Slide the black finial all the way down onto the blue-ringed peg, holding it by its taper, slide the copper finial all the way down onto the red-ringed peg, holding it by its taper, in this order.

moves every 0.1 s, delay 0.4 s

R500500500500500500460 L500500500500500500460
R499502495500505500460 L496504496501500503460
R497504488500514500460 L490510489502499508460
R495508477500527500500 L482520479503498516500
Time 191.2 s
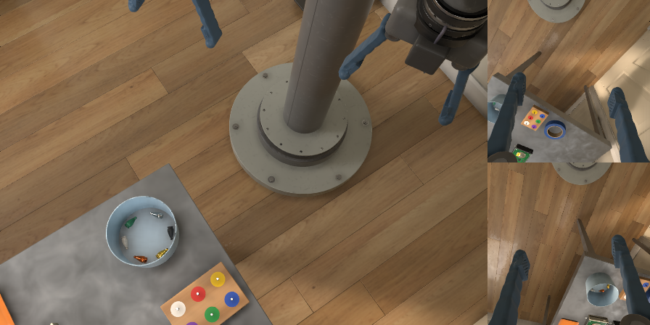C571 R474656363500600500589500454124e418586425 L551637323500600500589500454124e624600296

R493511467500539500460 L474529469504498523460
R491514460500547500460 L469535463505498528460
R490516455500552500460 L465537459506499531460
R489517453500555500460 L464538458505499533460
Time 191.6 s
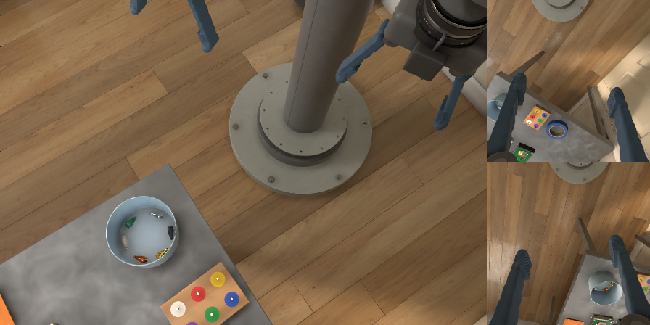C571 R474657361500600500584500446108e418587424 L549639321495600501589505454115e625602296

R490517453500556501460 L464539457505500533472
R489516453499556501472 L465538458504500533500
R490516453499556501500 L466536459504500532500
R489516453499556501500 L471531464503500528500
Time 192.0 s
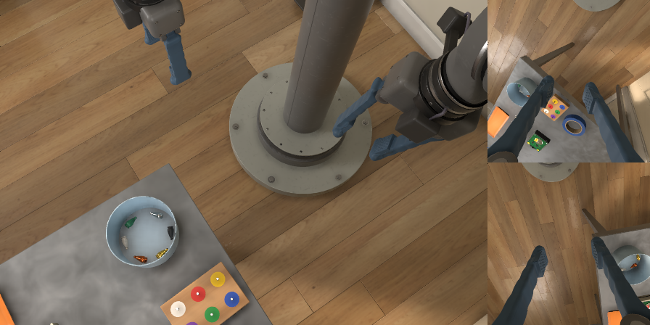C571 R471661348500600501546500411055e420591416 L539650310467594507584533457037e638615300

R490517452499556501500 L477525470502500522500
R489517452499555501500e520523470 L485516479501500515500
R489516452499555501500 L491509489
R489517453499556500500
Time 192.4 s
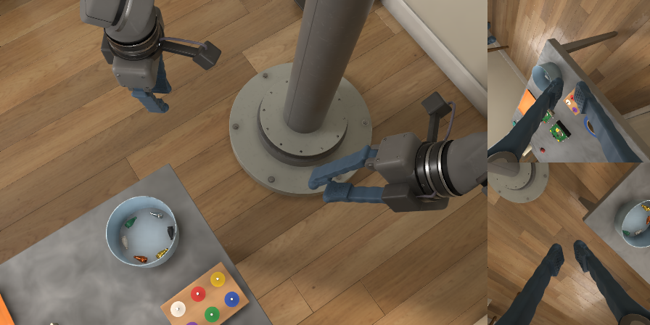C571 R467666333500600501484501401017e425596406 L528662297437576513566562459017e648625307

R490516453499556501500
R490517453499556501500
R489518452499556501500
R490523454499553501500
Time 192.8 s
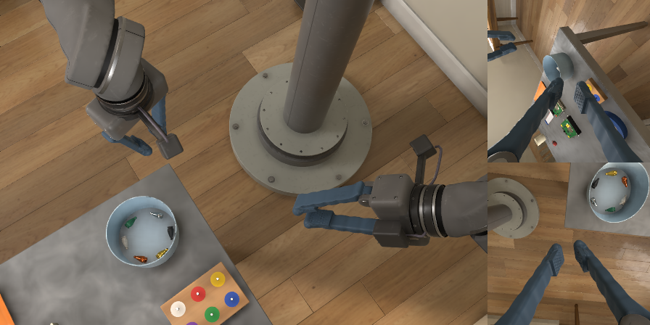C571 R464672317500600501429501429017e432603395 L523667290425565514555573460017e650631309

R490530458499549501500
R493534469499537501500
R496534481498522501500
R498526492
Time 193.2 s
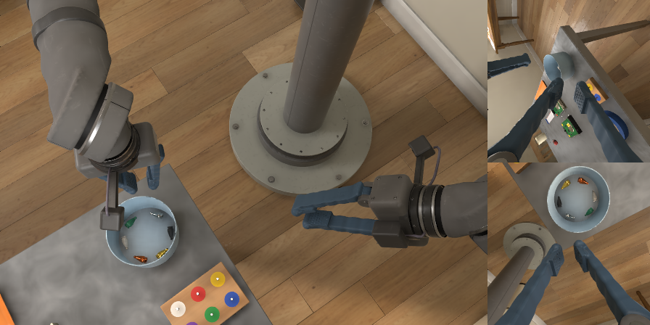C571 R461677302501600501401501485017e442609384 L523668290425565514555573459017e650631309

R499515497
R500506499499501501500
hold
hold
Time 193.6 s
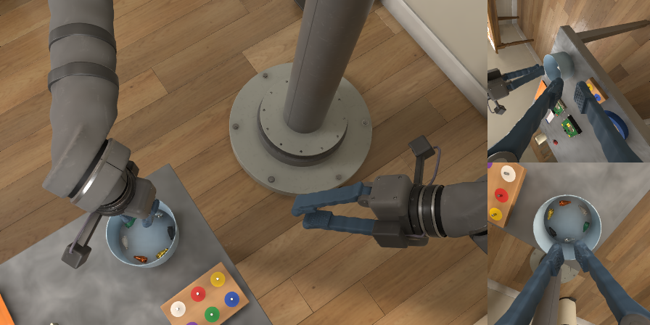C571 R459688292501600501403501525017e455616375 L522668290425565514555573459017e650631309

hold
R500511502502499500500
R501522505503499499500
R502534508505499499500
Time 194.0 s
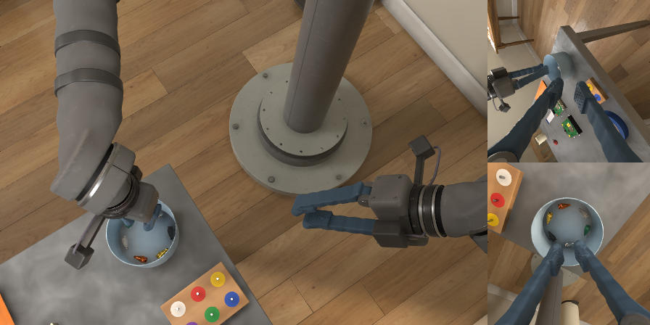C571 R459690292500600500403500526017e456619375 L523668290425564514555573459017e650631310

R502538509505500499500
R502535509504500499500
R502529509503500499500
R502519508502500499500
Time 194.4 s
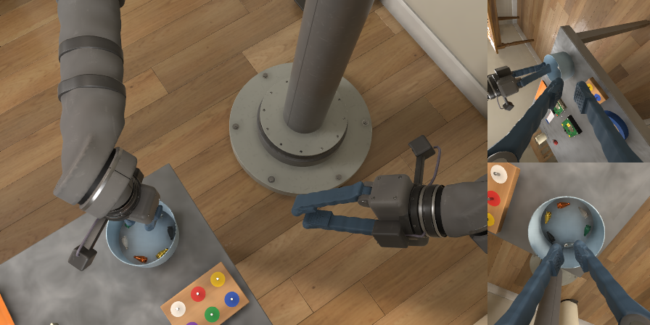C571 R459695293501600502403500525017e457620375 L523668290425564514555573460017e650631310

R502511507502500500500
R502505506
R502502506501500500500
R502501508
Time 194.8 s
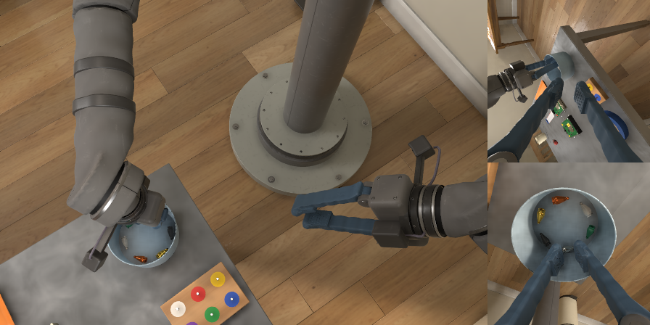C571 R459706296502600507403500525017e461626374 L522668290425565514555573459017e650631310

R502500509
R503500511e484504510
R503500512
R504500512
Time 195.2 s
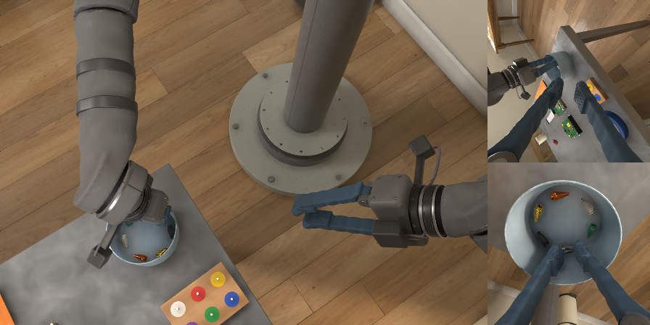C571 R460707298502600508403500525017e459627375 L523668290425564514555573459017e650631310

R503500511
R503500510
R502500509
R502500508
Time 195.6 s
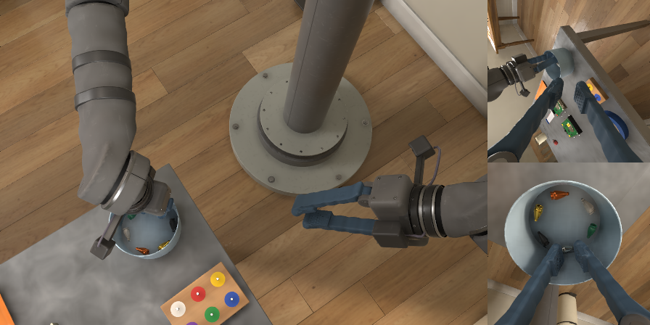C571 R461707301502600508403500525017e454628378 L523668290425564514555573459017e650631310

hold
R501498500500498499500
R500497495499496497500
R500496493497491495500
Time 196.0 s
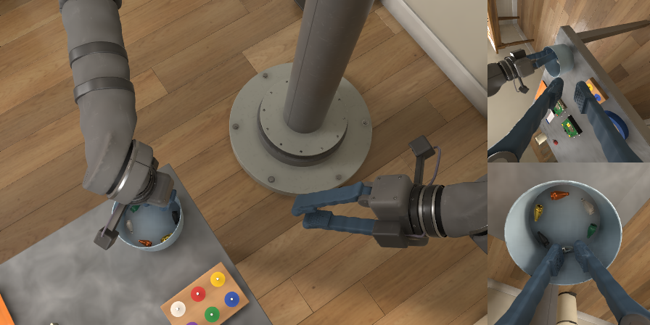C571 R462707305502600508403500525017e450629381 L523668290425564514555573459017e650631310

R501496494496487492500
R503496495495483490500
R504497496494482489500
R505497497495481488500
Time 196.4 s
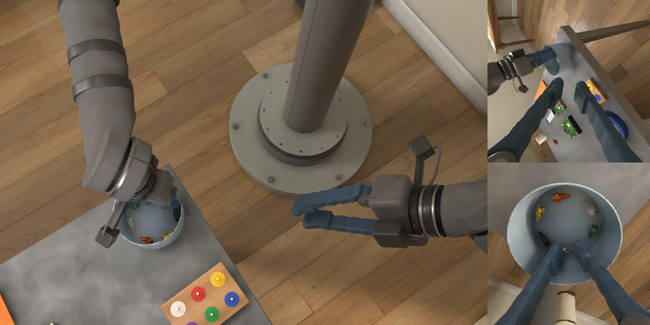C571 R462707304503600508403502523017e449629381 L523668290425564514555573459017e650631310

R504497497496482489500
R503498498497485491500
R503499498498489493500
R502499499498494495500
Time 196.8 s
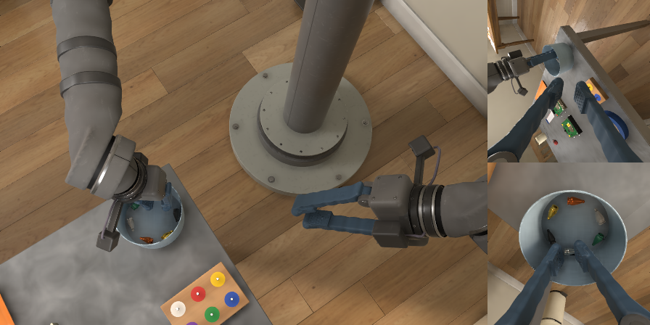C571 R463706303513599504401513504017e448629382 L523668290425564514555573459017e650631310

hold
R500500500
R500500500500500500500
hold
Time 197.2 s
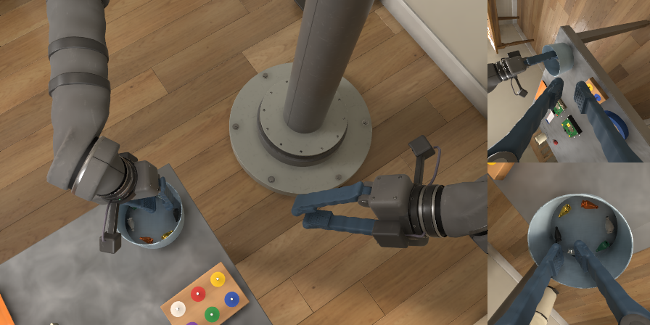C571 R464705302522597504403523487017e448630383 L522668290425564514555573459017e650631310

hold
hold
R500501500
R503505496
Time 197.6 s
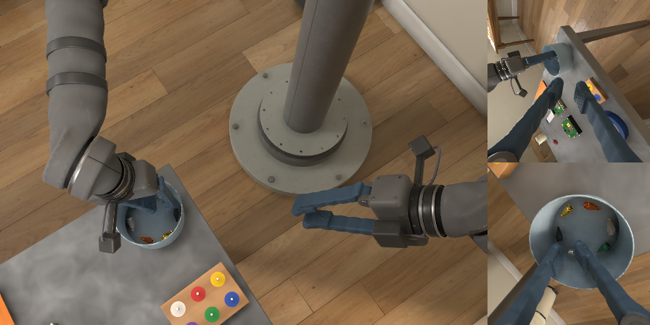C571 R464705302524597503404524486017e447630383 L523668290425564514555573459017e650631310

R506510492501499500500
R509513489
R508513489
R506509492
R503505495
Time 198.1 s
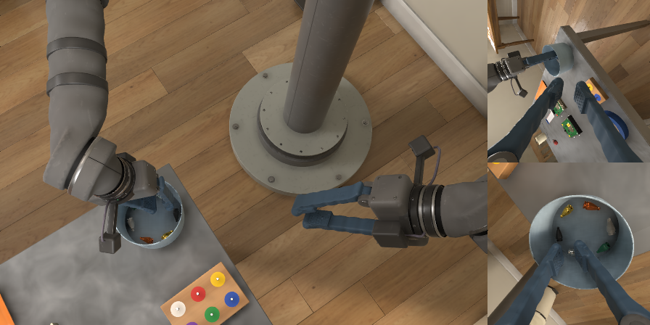C571 R464705302524597503404524486017e448630382 L522668290425564514555573459017e650631310

hold
hold
hold
hold
